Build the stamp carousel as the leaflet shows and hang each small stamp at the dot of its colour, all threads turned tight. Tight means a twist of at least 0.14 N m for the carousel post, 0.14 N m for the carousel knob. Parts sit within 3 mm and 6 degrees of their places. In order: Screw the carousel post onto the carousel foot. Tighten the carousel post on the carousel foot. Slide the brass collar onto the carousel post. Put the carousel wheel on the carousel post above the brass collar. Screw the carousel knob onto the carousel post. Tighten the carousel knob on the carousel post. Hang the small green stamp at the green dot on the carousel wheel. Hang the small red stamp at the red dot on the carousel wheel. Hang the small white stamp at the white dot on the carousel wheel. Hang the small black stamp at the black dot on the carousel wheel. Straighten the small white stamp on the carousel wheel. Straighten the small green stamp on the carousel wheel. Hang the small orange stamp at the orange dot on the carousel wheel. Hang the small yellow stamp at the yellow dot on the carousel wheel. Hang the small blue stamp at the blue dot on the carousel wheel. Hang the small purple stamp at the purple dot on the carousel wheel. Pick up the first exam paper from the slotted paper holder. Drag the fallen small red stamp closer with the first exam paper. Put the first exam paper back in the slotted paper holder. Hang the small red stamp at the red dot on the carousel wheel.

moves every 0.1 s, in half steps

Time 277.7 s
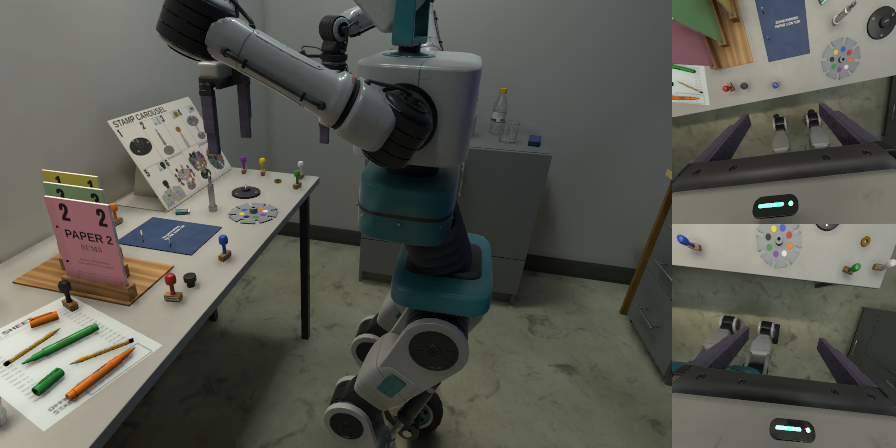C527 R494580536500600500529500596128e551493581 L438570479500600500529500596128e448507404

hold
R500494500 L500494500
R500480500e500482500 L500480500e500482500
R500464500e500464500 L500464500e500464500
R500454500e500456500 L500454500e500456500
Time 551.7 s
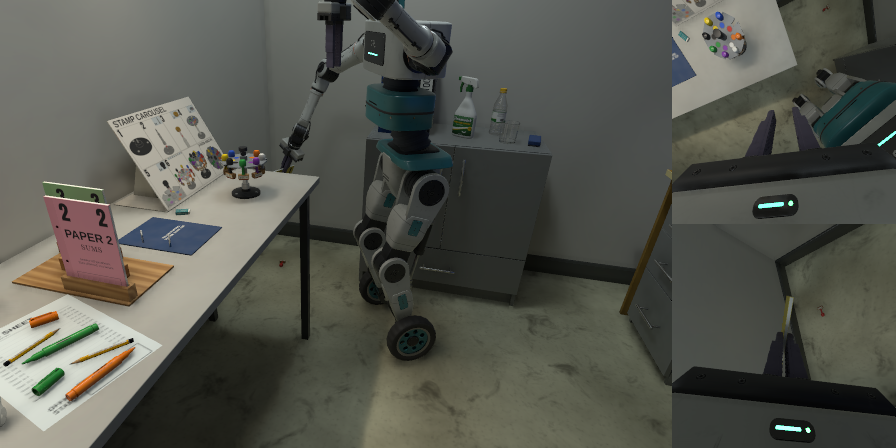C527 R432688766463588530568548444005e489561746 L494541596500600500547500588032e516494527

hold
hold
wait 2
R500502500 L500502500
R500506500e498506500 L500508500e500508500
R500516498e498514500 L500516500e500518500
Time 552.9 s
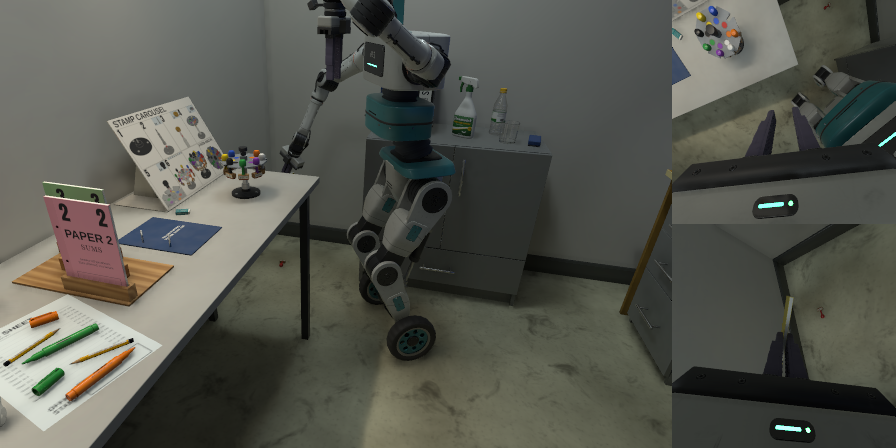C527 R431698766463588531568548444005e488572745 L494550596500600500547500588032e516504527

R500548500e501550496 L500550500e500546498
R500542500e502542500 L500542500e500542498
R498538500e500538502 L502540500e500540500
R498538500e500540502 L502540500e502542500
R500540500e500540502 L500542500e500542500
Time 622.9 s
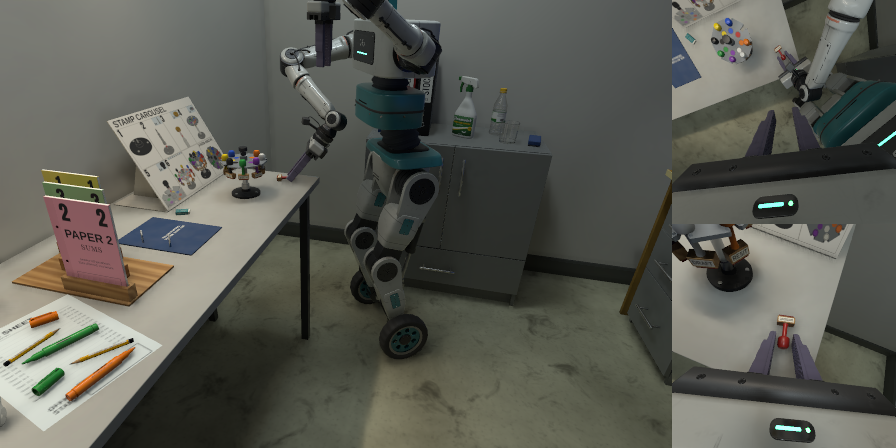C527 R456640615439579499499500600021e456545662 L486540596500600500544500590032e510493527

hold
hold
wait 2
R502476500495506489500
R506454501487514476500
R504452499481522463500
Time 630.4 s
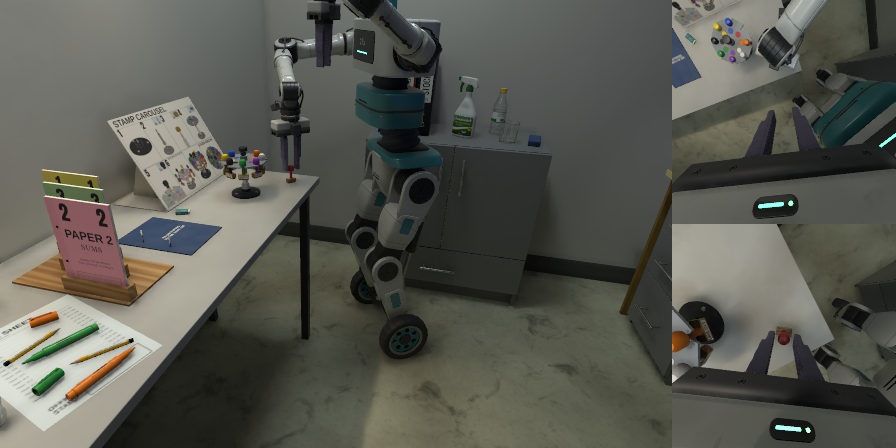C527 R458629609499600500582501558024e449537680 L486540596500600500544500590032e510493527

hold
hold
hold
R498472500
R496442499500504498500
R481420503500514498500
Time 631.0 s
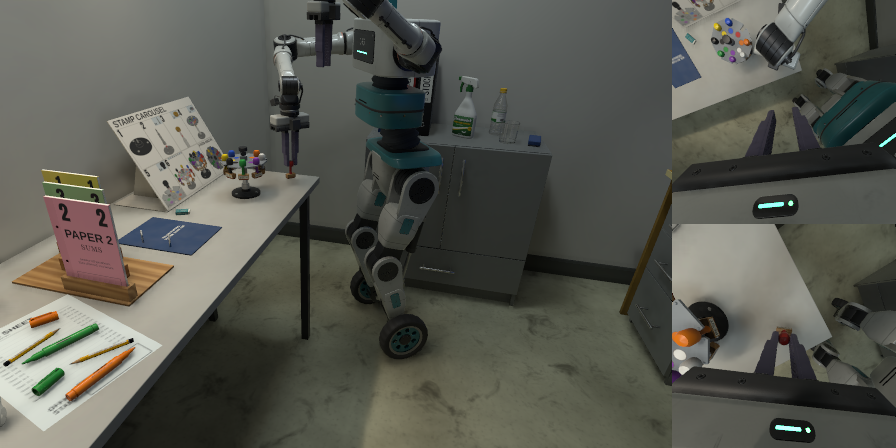C527 R458623609500600500582500557021e448534681 L486540595500600500544500590032e510493527

R463414507500522498500
R443420504500530498500
R427436500500534500500
R416460492500534500500
R411484486500532500500
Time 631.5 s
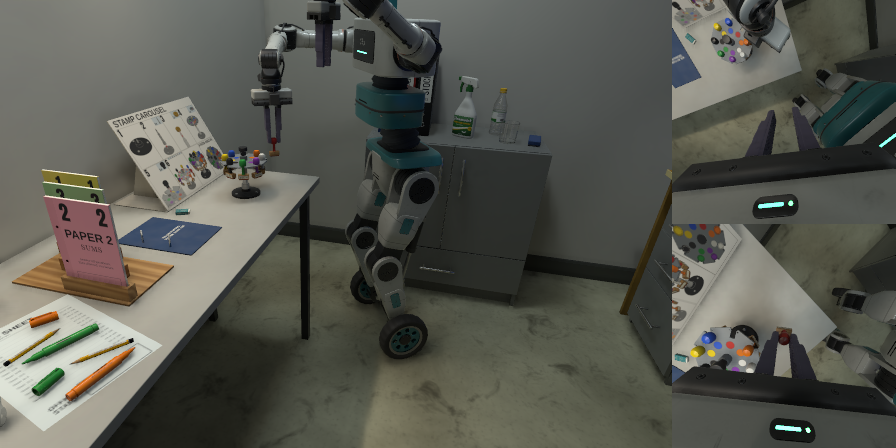C527 R441605609501600500595499532021e448525684 L486540596500600500544500590032e510493527

R410506477500532502500
R413522472500528502500
R427526472500518502500
R447522474499508504500
R472514484
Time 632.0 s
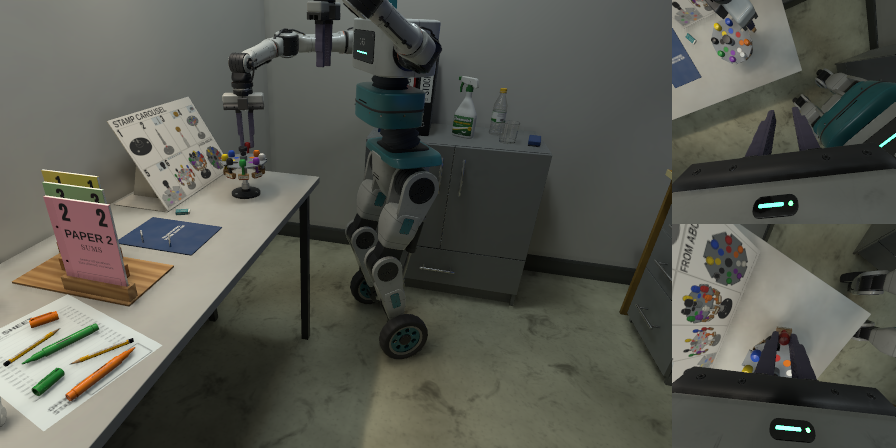C527 R422608603502600500599498512021e451530671 L486540595500600500544500590032e510493527

R491504495500500502500 L500500500
hold
hold
hold
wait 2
R501502492
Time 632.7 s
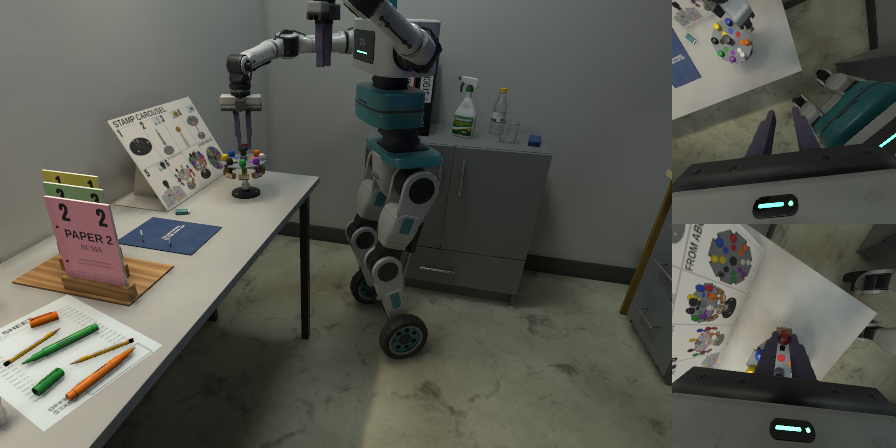C527 R420609602500600500599500512021e451530670 L486540595500600500544500590032e510493527

R504504484
R505504478
R503502476
R503502478
R502504482
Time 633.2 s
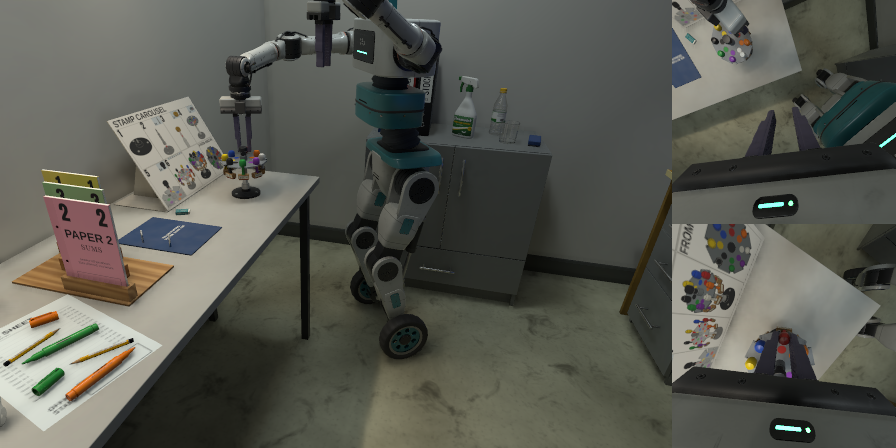C527 R421610596501600500599499512021e453531664 L486540595500600500544500590032e510493527

R502504488
R501504494
R498504498
R498504500
hold
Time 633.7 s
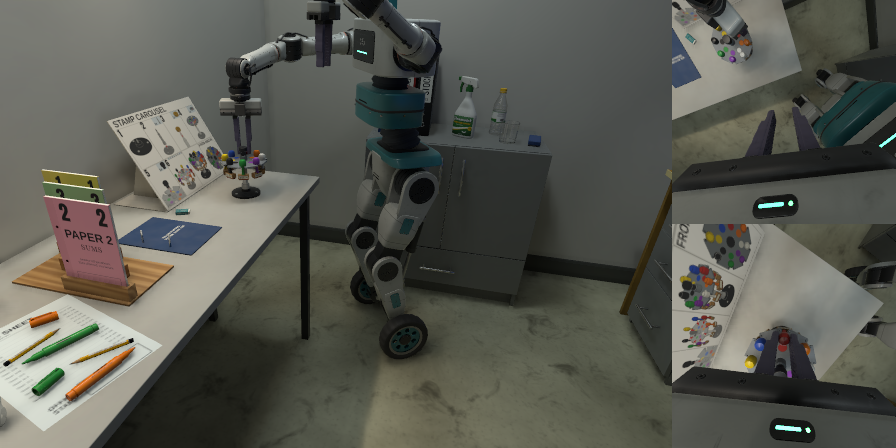C527 R421611595501600500599499512021e454532661 L486540595500600500544500590032e510493527

R500502500
hold
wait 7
R500498500500502500511
hold
hold
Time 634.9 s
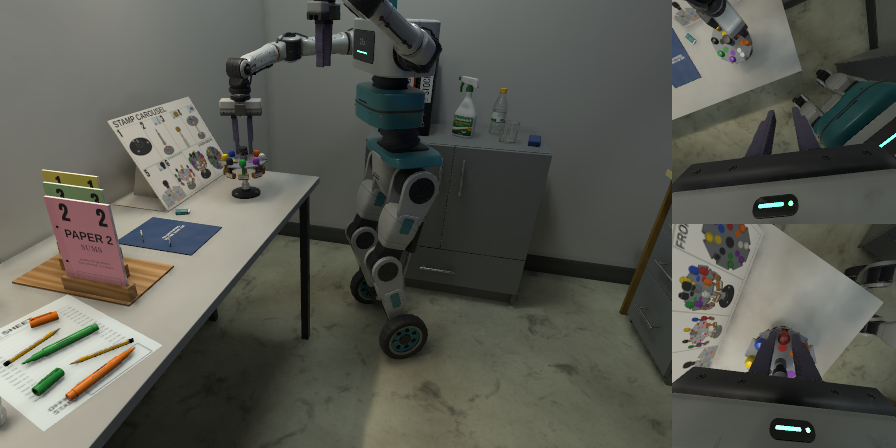C527 R421611595501600500599500511030e454532661 L486540595500600500544500590032e510493527

hold
R500496500
R500476502
R501452504500500502500
R504438515
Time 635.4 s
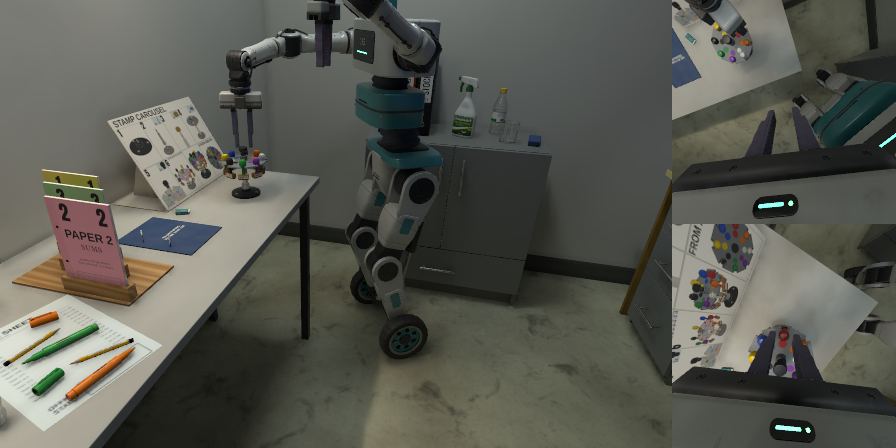C527 R421604596499600500599501511032e453529663 L486540595500600500544500590032e510493527

R510436530
R517442553
R524450576
R528462589e484466601
R528474591
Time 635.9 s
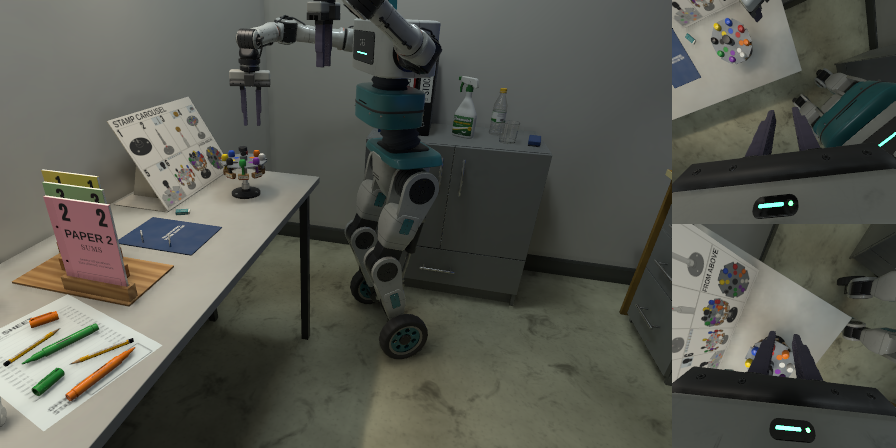C527 R427591614499600499599501511032e448519684 L486541596500600501544500590032e510494527

R524484576
R519488555
R510496530
hold
hold
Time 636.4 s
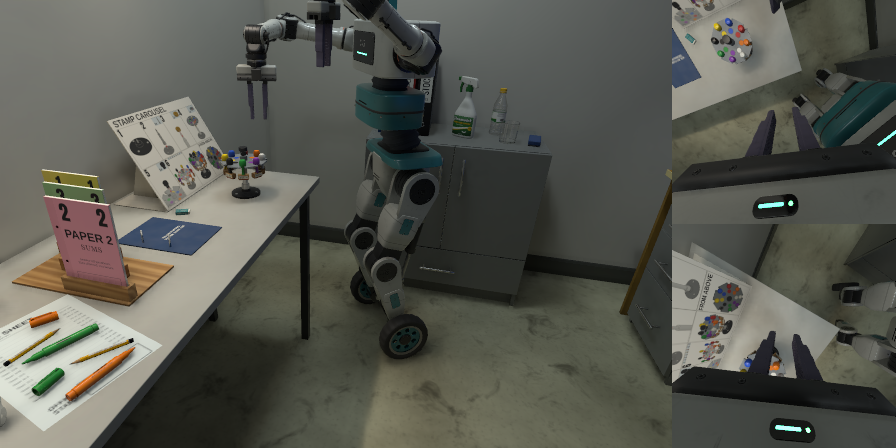C527 R429588624499600500599501511032e448517697 L486540595500600500544500590032e510494527

hold
hold
hold
hold
hold
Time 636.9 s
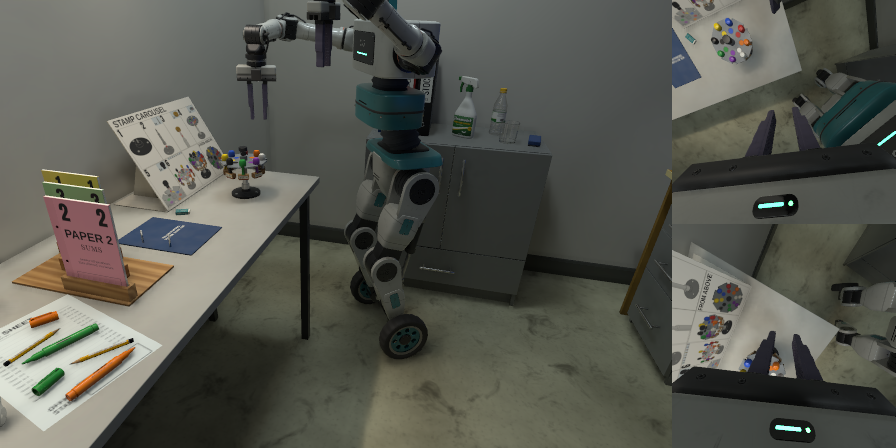C527 R430588624500600500599500511032e448517697 L486540595500600500544500590032e510494527

hold
hold
hold
hold
hold
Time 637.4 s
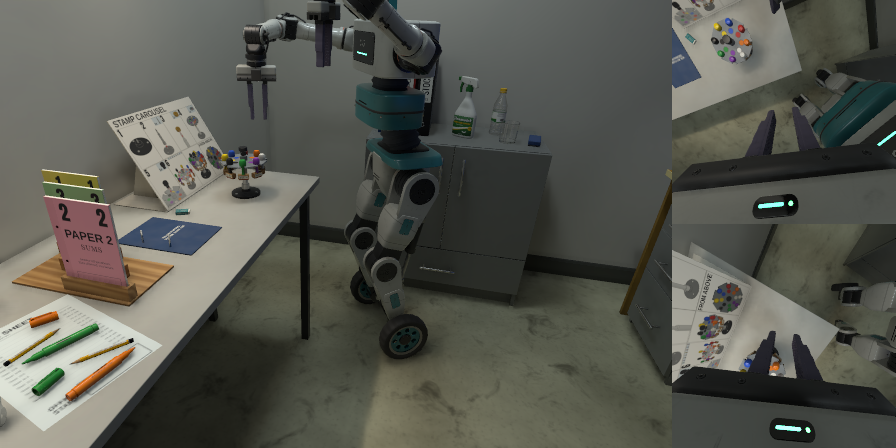C527 R430589624500600500599500511032e448517697 L486540595500600500544500590032e510494527

done
